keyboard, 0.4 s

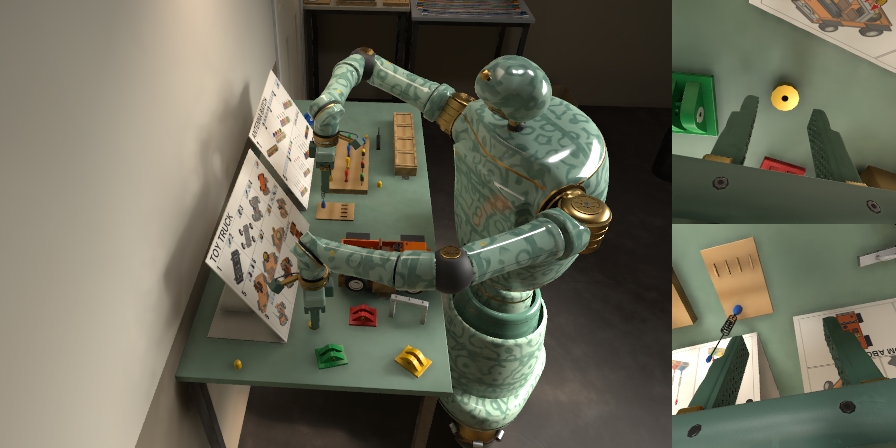R -27 843 1138, -1 100 0, -6 0 -100, 64. L -51 970 768, 1 100 0, -9 0 100, 43. Base. Camera 1017, 0 66 75, 100 0 0

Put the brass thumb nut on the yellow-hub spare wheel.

L> a1 f3 w1
